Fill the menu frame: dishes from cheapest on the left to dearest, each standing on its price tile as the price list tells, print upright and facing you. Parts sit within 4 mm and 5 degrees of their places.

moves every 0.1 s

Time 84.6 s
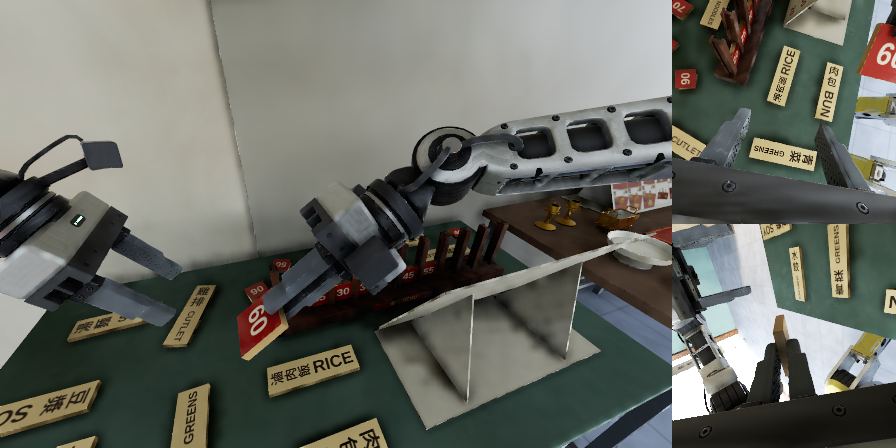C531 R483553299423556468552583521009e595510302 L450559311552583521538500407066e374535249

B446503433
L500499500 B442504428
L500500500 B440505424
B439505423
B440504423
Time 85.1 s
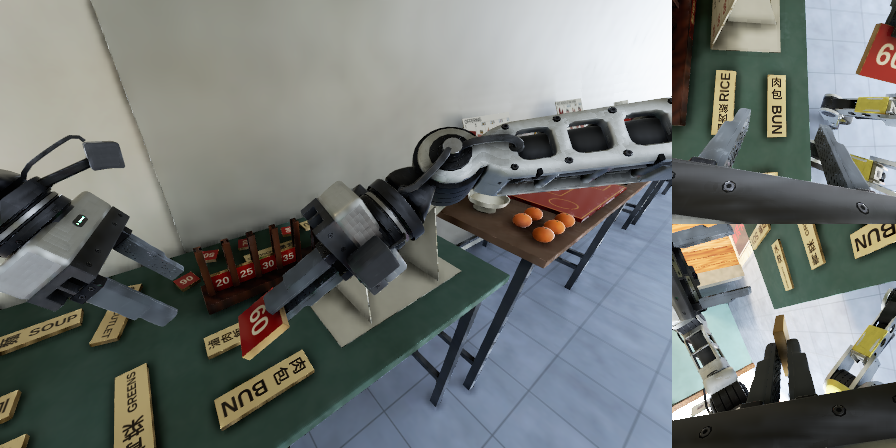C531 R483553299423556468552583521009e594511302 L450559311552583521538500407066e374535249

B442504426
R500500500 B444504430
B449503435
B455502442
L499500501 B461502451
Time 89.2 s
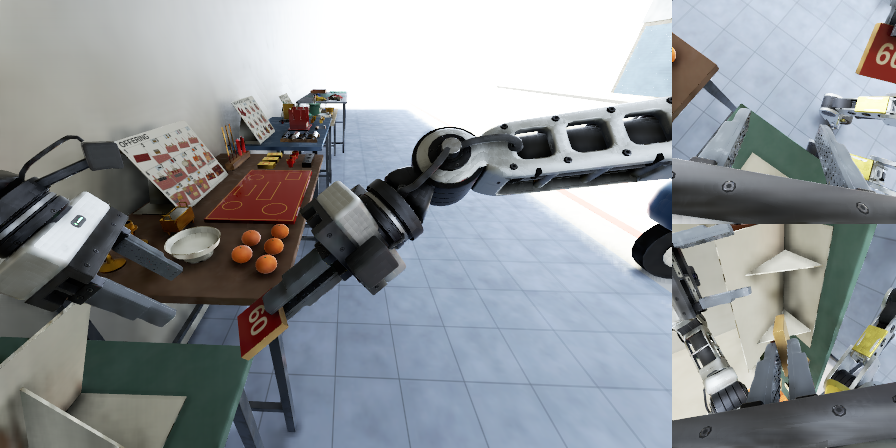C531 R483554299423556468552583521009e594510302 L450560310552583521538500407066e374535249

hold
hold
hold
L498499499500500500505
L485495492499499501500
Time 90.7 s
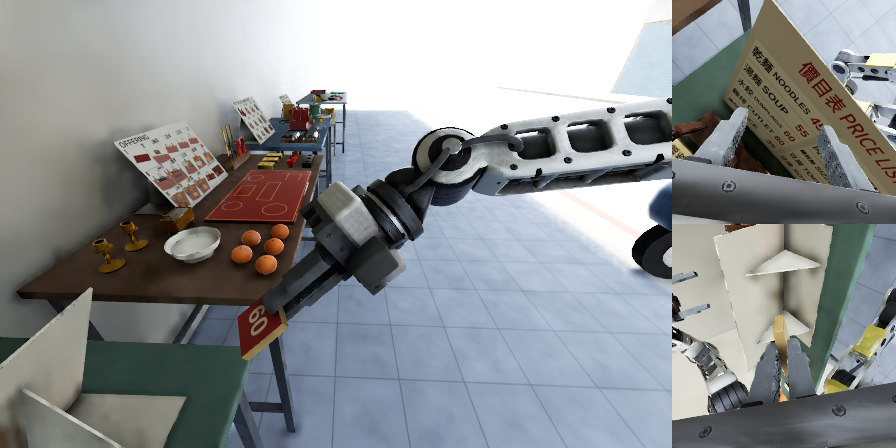C531 R483554299423556468552583521009e594510302 L394551281538590522559495419071e371535205

L439505467496490505500e507503474
L439508468496490505500e507504478
L440510468496490505500e507502482
L440515469496489505500e506501484
L441519469496489505500
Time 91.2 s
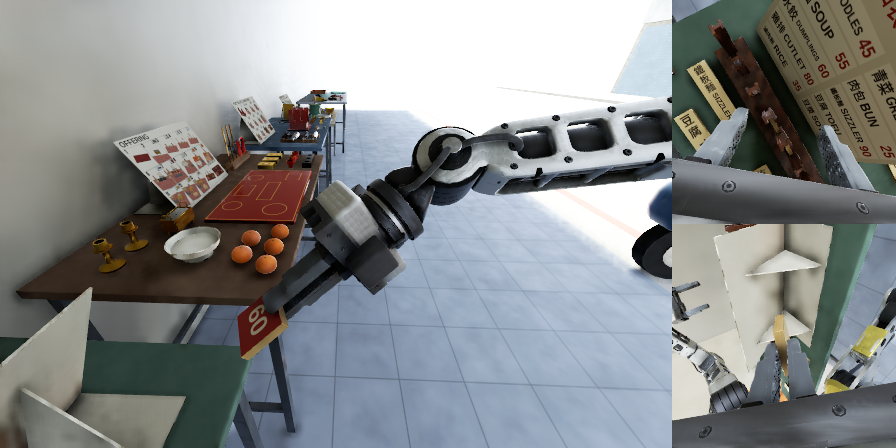C531 R482553299423556468552583521009e594510302 L362555263527594522573495432071e375536193

L442524470497489505500
L443529471497488505500
L446534472497489505500
L450539474497489505500e501501498
L455546477498489505500e500505499
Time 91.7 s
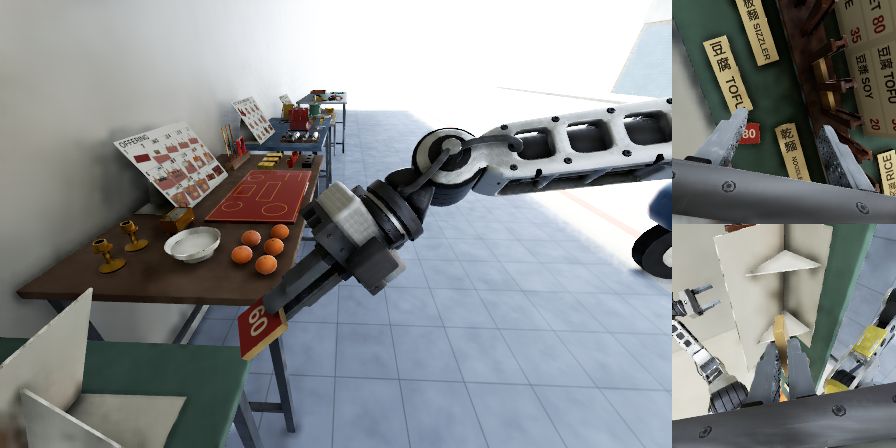C531 R483554299423556468552583521009e594510302 L332572247515596522586498449071e377535189

L459552479498490505500
L466558483498491505500
L473562487499492505500
L481561491499493504500
L487558494499495503500
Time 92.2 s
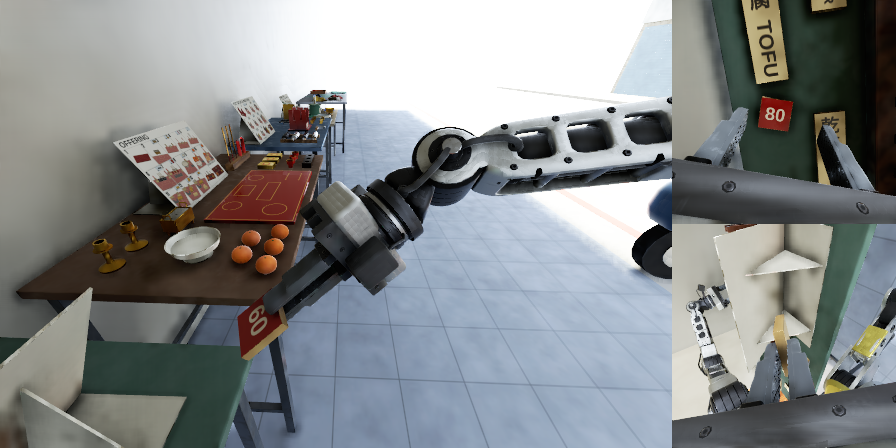C531 R483553299423556468552583521009e594510302 L316603239505598521593503464071e375537192

L493548497500496502500
L496534498500497502500
L498518499
hold
hold
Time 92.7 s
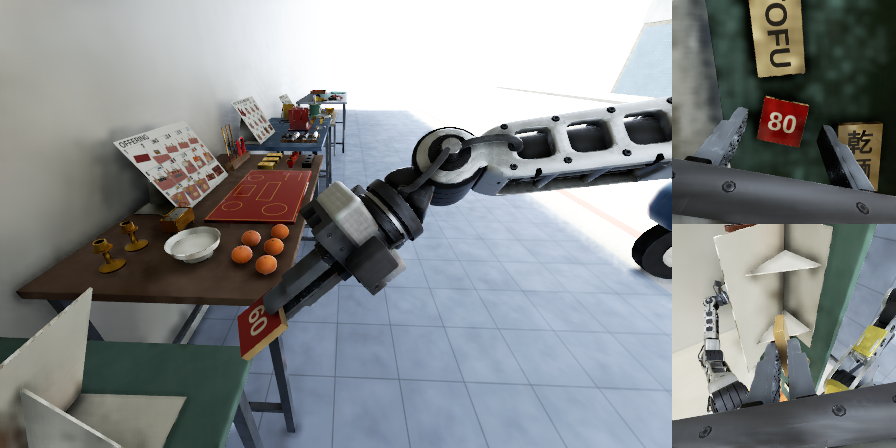C531 R482554299423556468552583521009e594510302 L314618238502598521594505468071e373538197

hold
L502503498
L503507497500499500500e502503497
L502511497500498500500e501504499
L501512500500499500500
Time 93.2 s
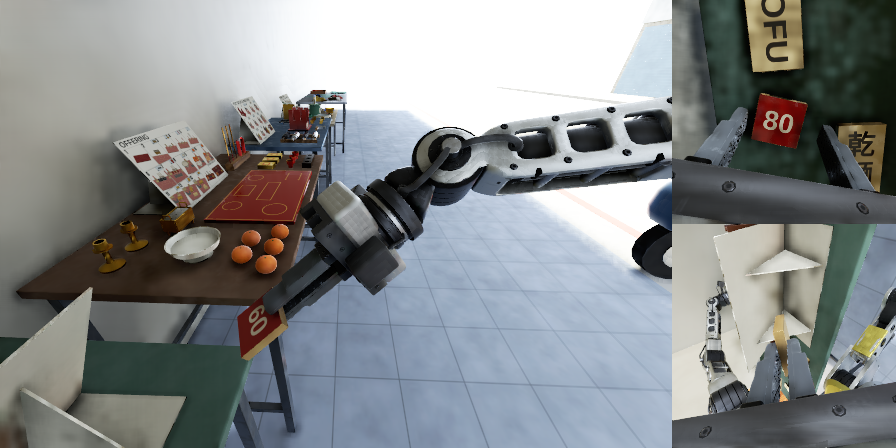C531 R482553299423556468552583521009e594510302 L315622237502598521595505469071e374539196

L500511500
L500509500
hold
L500501500
hold
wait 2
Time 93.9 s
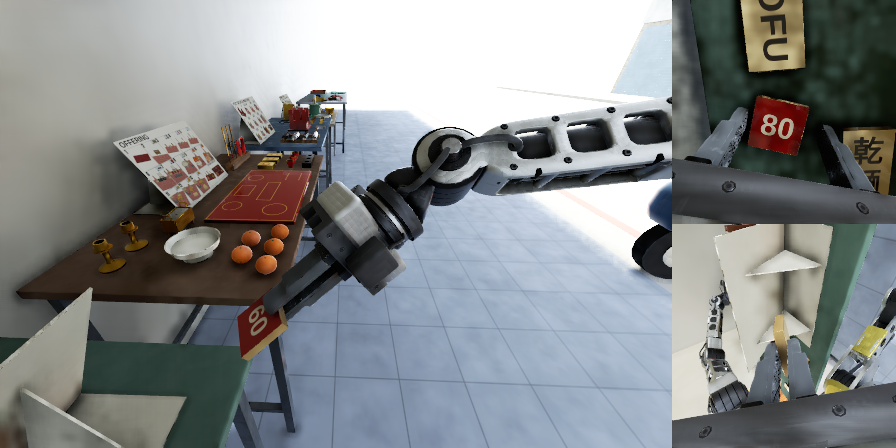C531 R482553299423556468552583521009e594510302 L315625237502598521595505469071e373540198

L500500500500500500465
hold
hold
hold
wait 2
R502500506503498499500 L500484500
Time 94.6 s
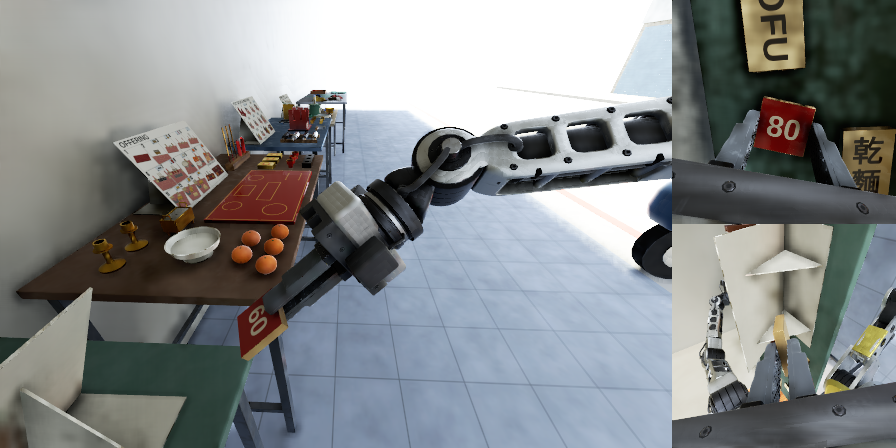C531 R483554299424556468552583522009e594510302 L315624237502598521595505469049e373540198

R505499512506496498500 L501467501500501499500
R507499516509495497500 L504453502
R507499518512493496500 L509445504500502498500
R508499520514491495500 L516441506500503497500e508497482
R509499521516489494500 L523441510501504497500
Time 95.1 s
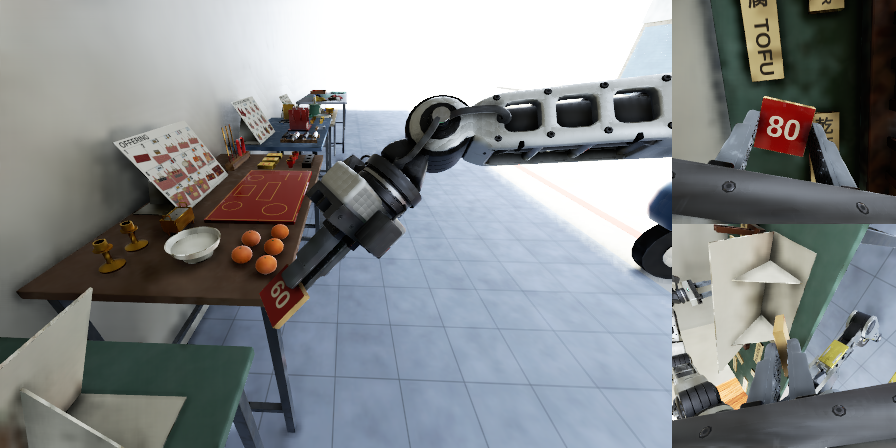C531 R487553309432568472553572546009e592508302 L320596239505598522594503466049e377537189

R509500521517488493500 L531444515501504497500
R509500521517486492500 L538449517501505496500
R509499521516485492500 L544455520501505495500
R509499520516485492500 L548460522501505495500
R509500520516484491500 L552464524501506495500e500502500
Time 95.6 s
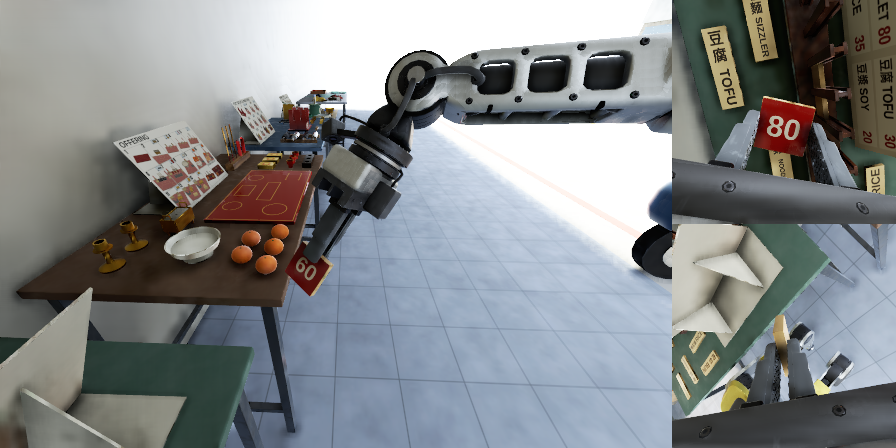C531 R492553321451584480544544578009e586504304 L342570249512597522591498458049e380534183

R509500520515483491500 L555468525501506495500e498504503
R509499520513483490500 L557473526502505495500
R510499520512482490500 L559476527502505495500
R509499520512482490500 L559479527502506495500
R509499520511482490500e483492502 L560482527502506495500
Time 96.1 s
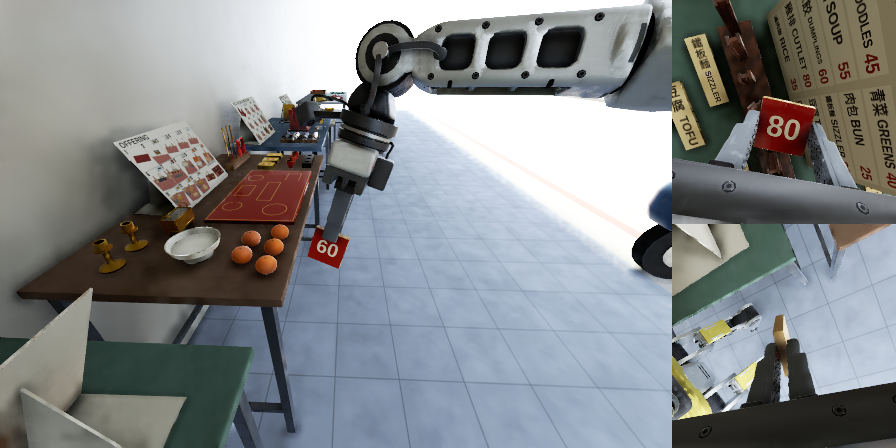C531 R497552332473596488519517597009e578501306 L373557263521595523586494449049e379535186

R510499521510482489500 L561484527501505495500
R510498521509482489500 L561485528501505495500
R510498521507483490500 L562486528502505495500
R509498520506485491500 L562487528502505495500
R508498518505488493500 L562488527502505496500
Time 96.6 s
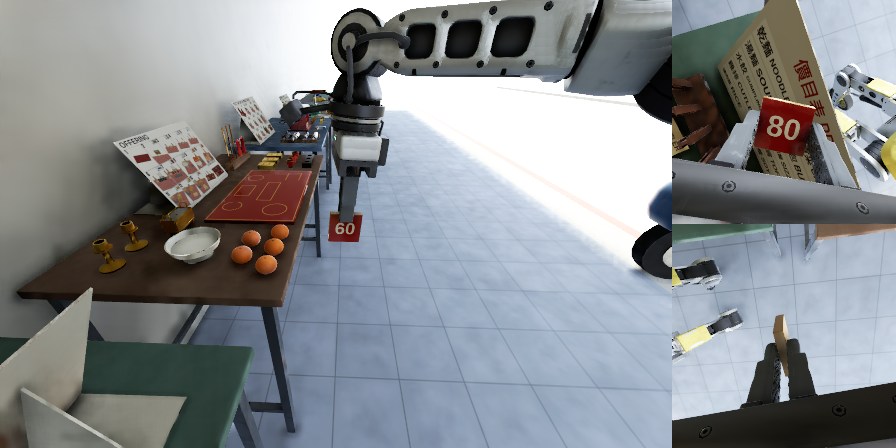C531 R502551343494600497489502599009e569499308 L406549278529593524580490441049e372534203

R507499516504491494500 L562489528502505496500
R506499513502493495500 L562489528502504496500e495497562
R504498511501495496500 L561489527502504496500e501492564
R502499506501497498500 L558489525501504496500e508489564
L554489523501503497500e513488560
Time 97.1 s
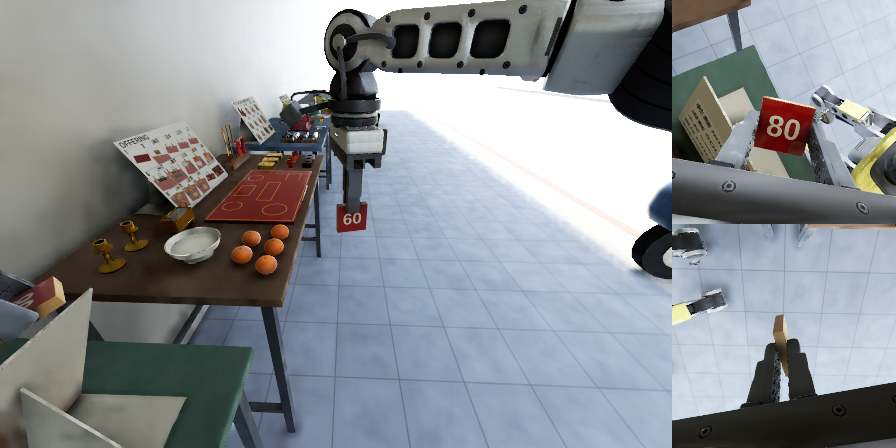C531 R504551348501600500479500598009e565499309 L438543292536590524575487436049e370531236

L544491519501502498500e513489546
R500499500 L532493514501502498500
L516496507
L505499502
hold
L500500500
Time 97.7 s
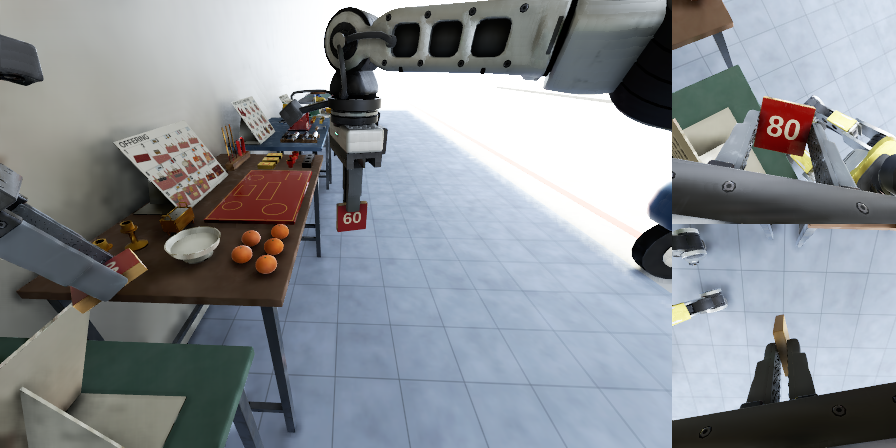C531 R504550348500600500479500598009e565499309 L449540297538589524574486434049e375528251

B499500501
B497500510
B494500527
R499500499 L499500499 B491500545
R498500499 B488499556
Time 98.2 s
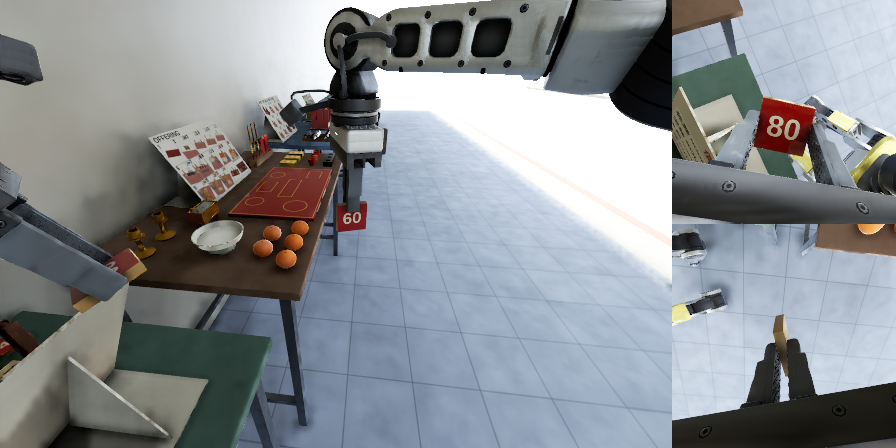C531 R504550348500600500479500598009e566499308 L449540297538589524574486434049e376527255

L499500499 B487499560
L500500499500499500500 B488499556
B490500546
L500500501500500500500 B494500530
R501500500 L501500501 B498500510
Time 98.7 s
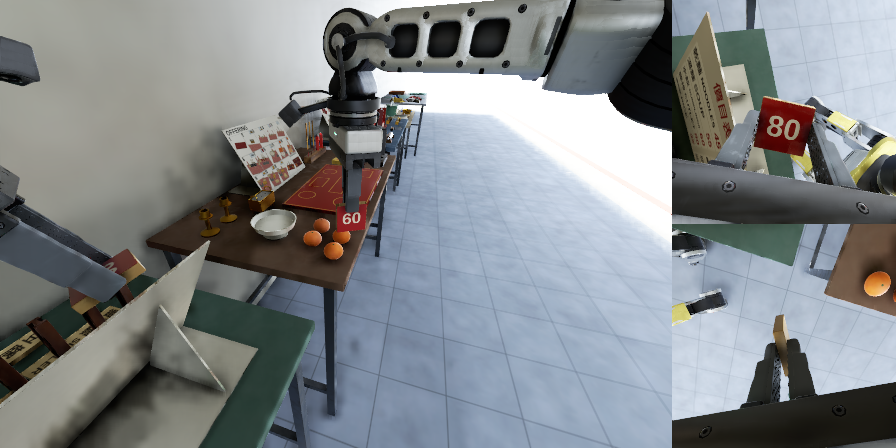C531 R504550348501600500479500598009e565499309 L449540297538589525574486434049e375528252

R502500501 B500500492
B500500476
R501500500 L501500500 B500500463
B500500450
R501500500 L501500501500501500500 B500500440
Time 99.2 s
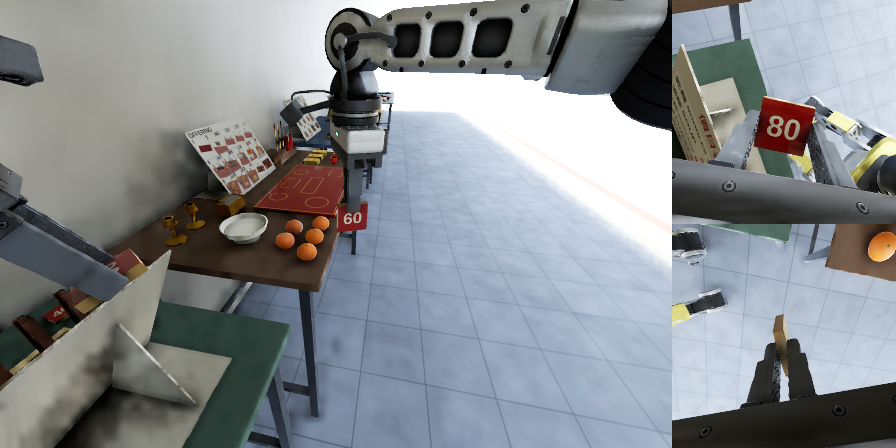C531 R505550348500600500479500598009e563499311 L449540297538589524574486434049e375528248

R501500500 B500500433
R501500500 B500500430
R501500500 B500500429
B500500431
B500500437
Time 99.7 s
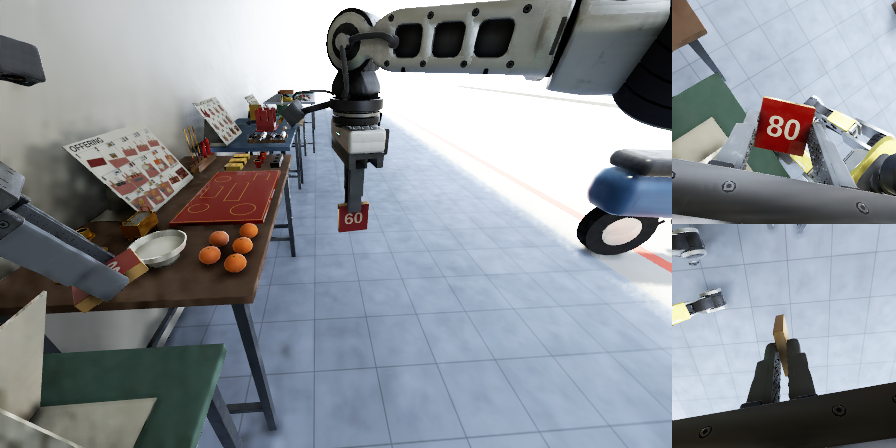C531 R505550348500600500479500598009e563499311 L449540297538589524574486434049e374528248

B500500446
B500500457
R499500500 B500500470
B500500485
R498500500 L499499499
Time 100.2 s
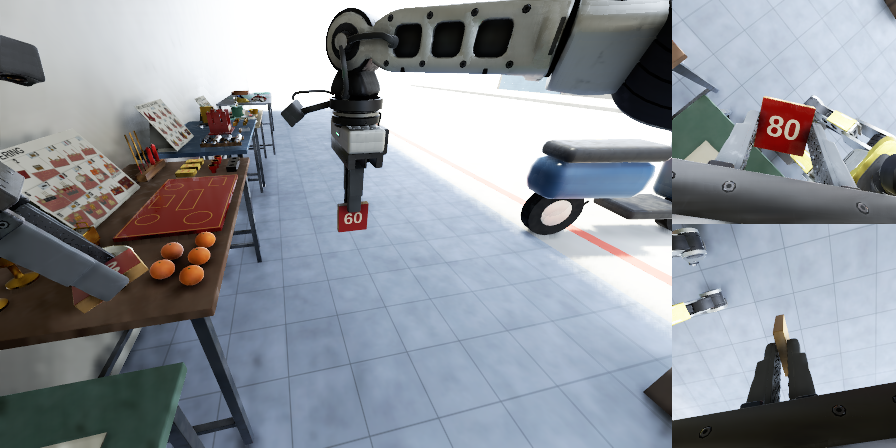C531 R505550348500600500479500598009e565499309 L449540297538589524574486434049e375528251

hold
hold
hold
hold
B500500502
B501500507
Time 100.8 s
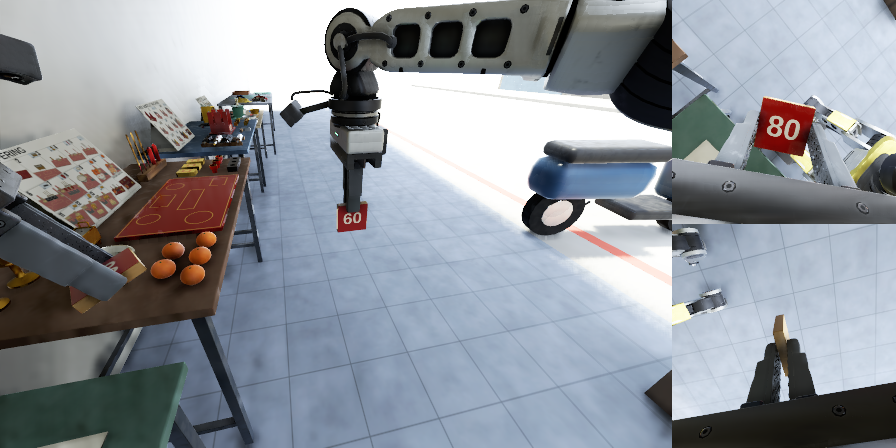C531 R504550348500600500479500598009e565499309 L449540297538589524574486434049e375528251

B502500514
B503500520
R499500500 B504500527
B505500534
L499500500 B506500540
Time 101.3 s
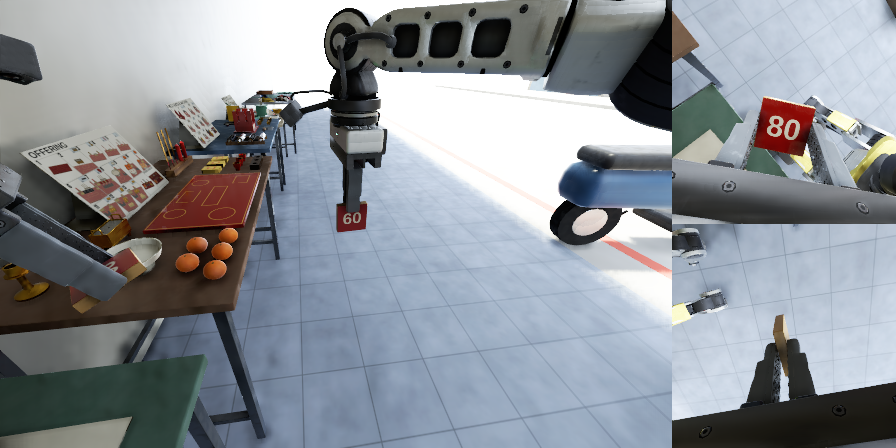C531 R504550348500600500479500598009e565499309 L449540297538589524574486434049e375528251

B507501546
B508501552
R499500500 B508500557
B509500562
L500500499 B510501566
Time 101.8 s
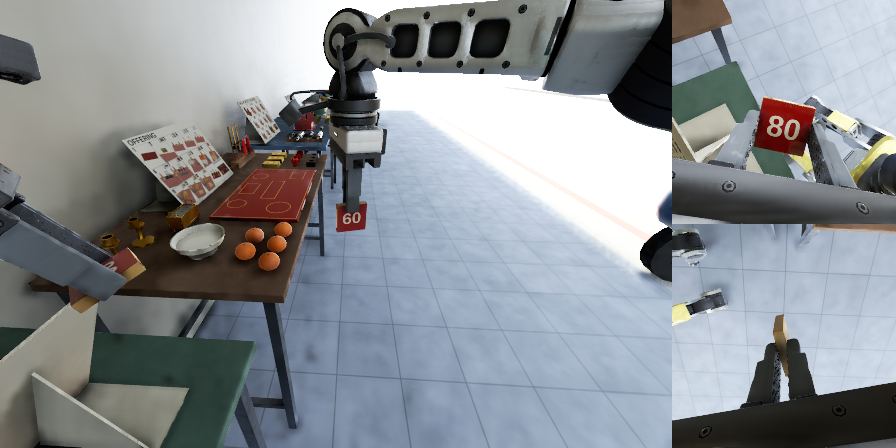C531 R504550348500600500479500598009e564499309 L449540297538589524574486434049e375528251

R499500500 B510501570
B510501574
B511501577
B512500579
B512500581
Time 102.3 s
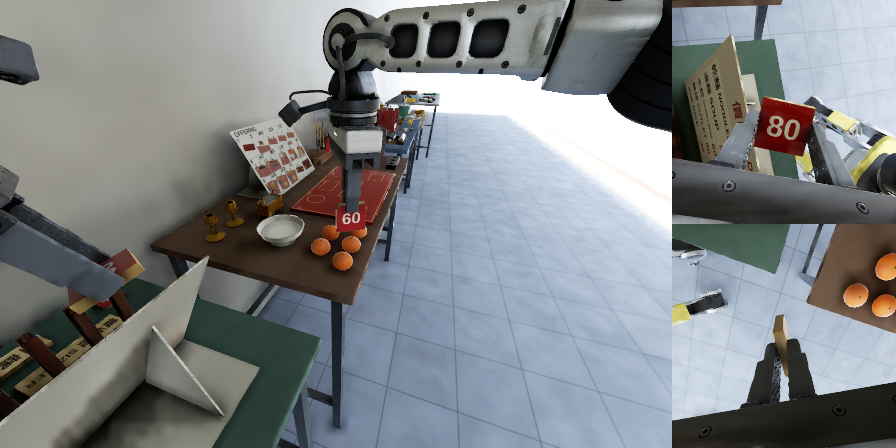C531 R504550348500600500479500598009e564499309 L449540297538589524574486434049e375528251

B512501582
B512501583
B512501583
R500500500 B512501583
B512501582
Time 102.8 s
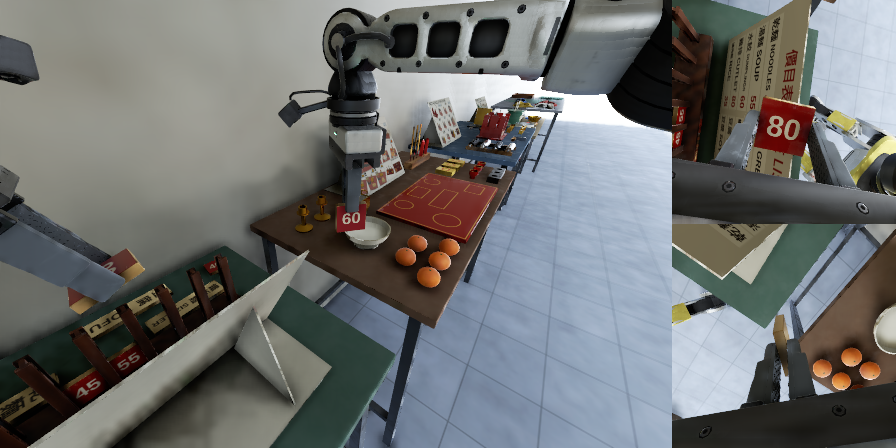C531 R504550348500600500479500598009e564499309 L449540297538589524574486434049e375528251

B512501580
B511501578
B511501576
B511501573
B510500569
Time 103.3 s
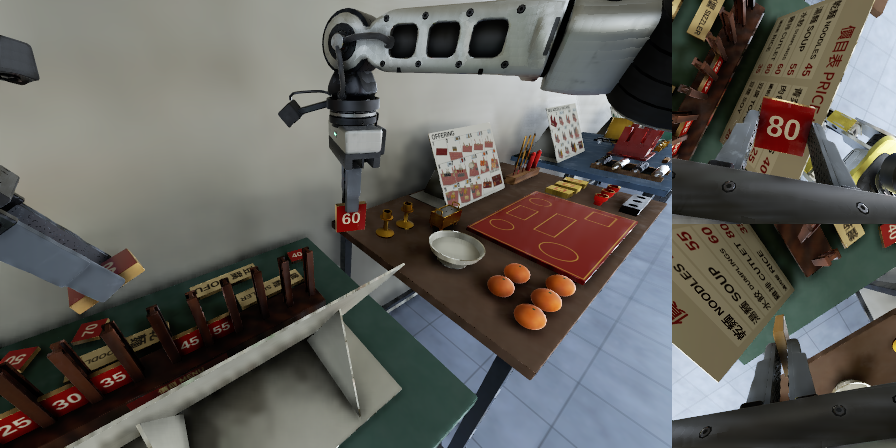C531 R504550348500600500479500598009e564499309 L449540297538589524574486434049e375528251

B509500564
B509501560
B508501555
R500500500 B507500550
B506500544
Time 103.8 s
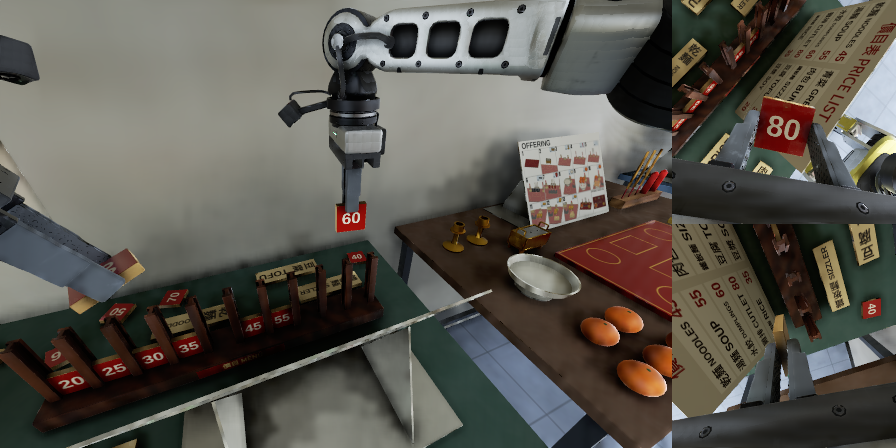C531 R504550348501600500479500598009e564499309 L449540297538589524574486434049e375528251

B506500538
B505500532
R501500500 L501500501 B504500525
B503500518
B502500512
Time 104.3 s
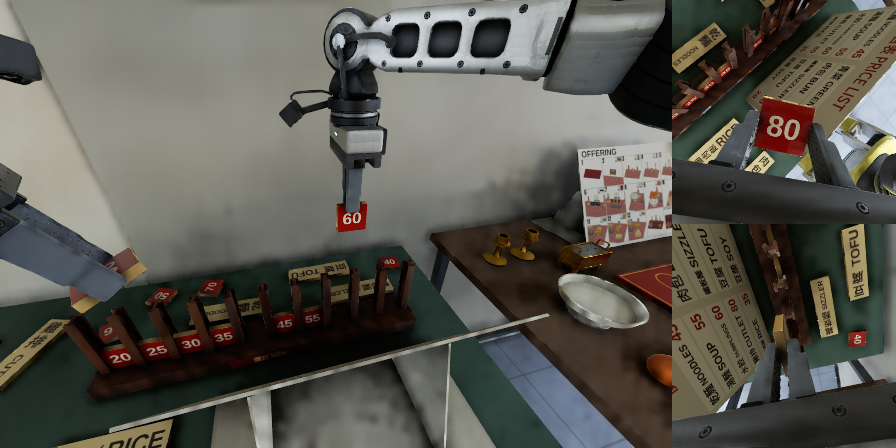C531 R504550348500600500479500598009e565499309 L449540297538589524574486434049e375528251

R501500500
hold
hold
hold
hold
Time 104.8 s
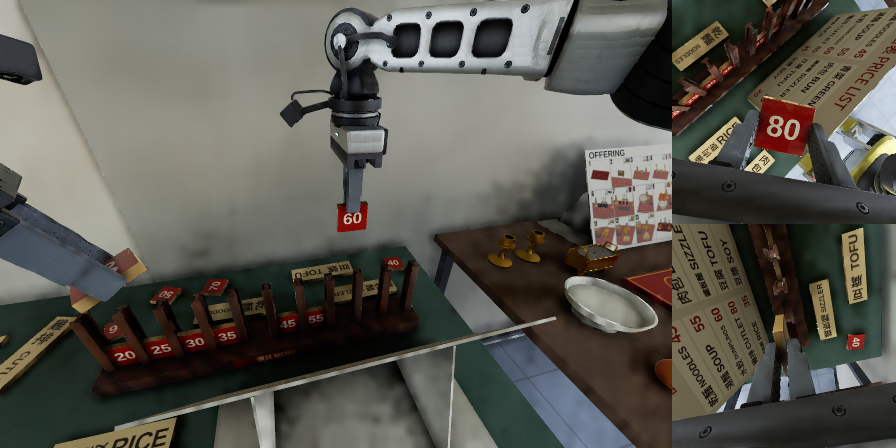C531 R504550348500600500479500598009e565499309 L449540297538589524574486434049e375528251

R498513497
R495528494500499500500
R495538497
R495541500500499500500
R497536503
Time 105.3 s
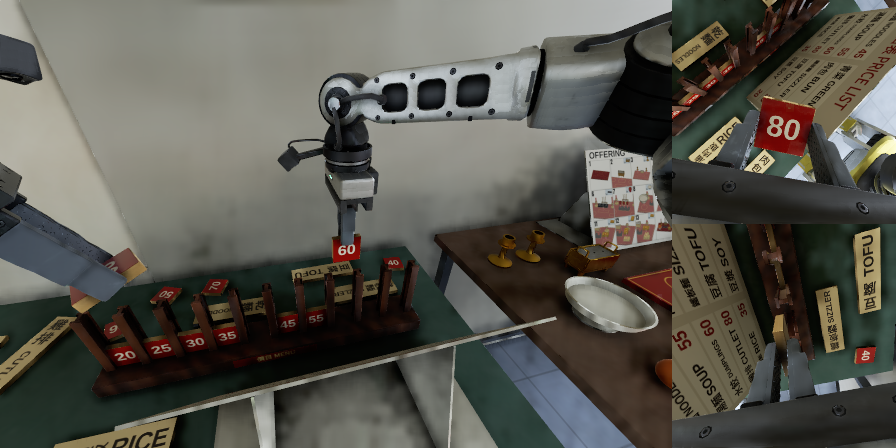C531 R502568347501600500477500597009e565504312 L449540297538589524574486434049e375528251

R498527505
R499514503
R500504501
hold
hold
R500503500
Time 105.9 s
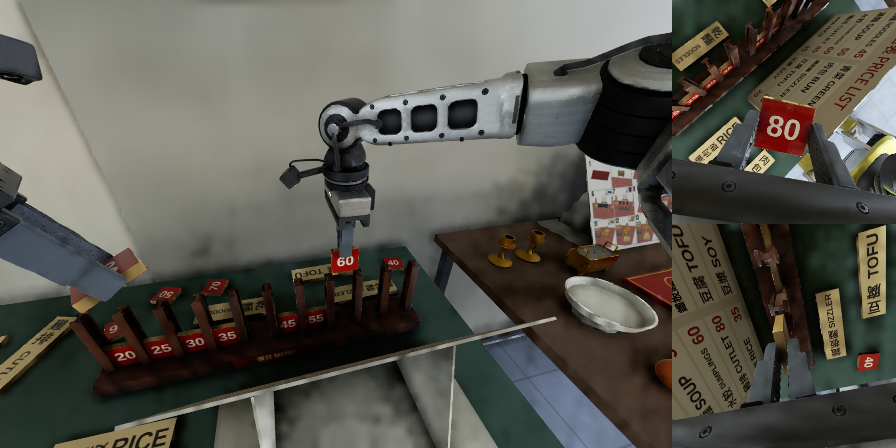C531 R502573348501600500477500597009e564508314 L449540297538589524574486434049e375528251

R500507500500499501500
R500510500
R500511500e499501501
R500515500
R500521500
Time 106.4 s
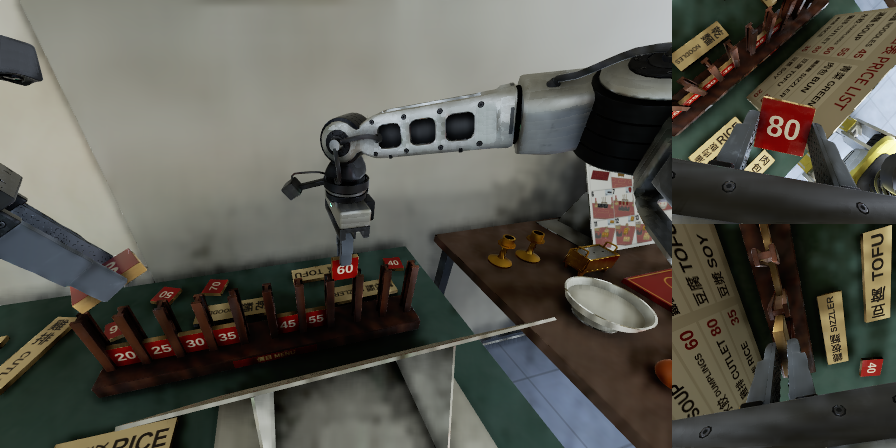C531 R502579348500600500476500597009e564510315 L449540297538589524574486434049e375528251

R500534500
R500543500
R500547500
R500545500
R500535500
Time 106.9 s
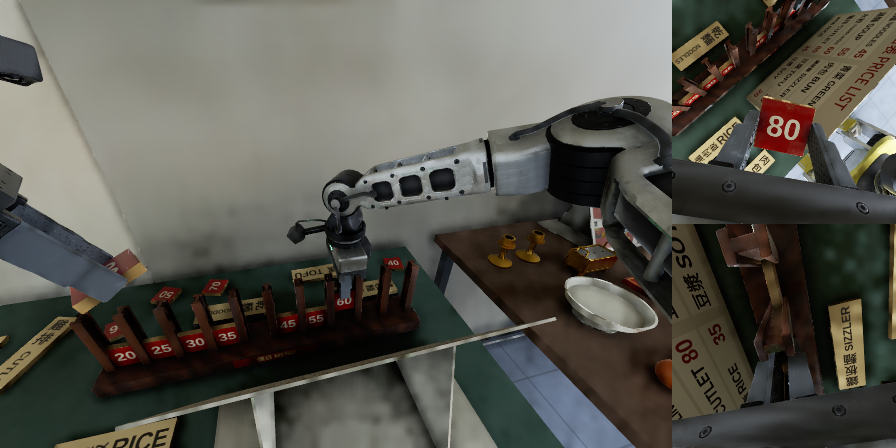C531 R502601348500600500477500597009e563520318 L449540297538589524574486434049e375528251

R500523500
R500511500
R500503500
R500500500
hold
R500500500500500500521
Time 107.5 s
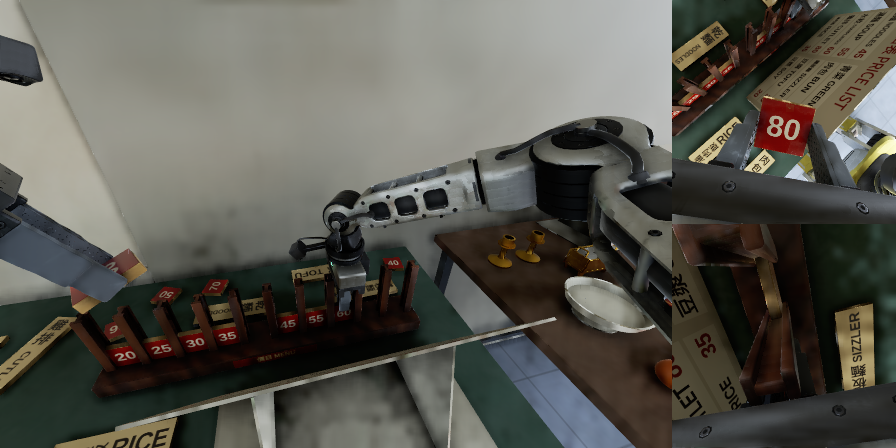C531 R502607348500600500476500597009e562524319 L449540297538589524574486434049e375528251

hold
hold
hold
hold
hold
R500484500e499489498 L505501503501500500500
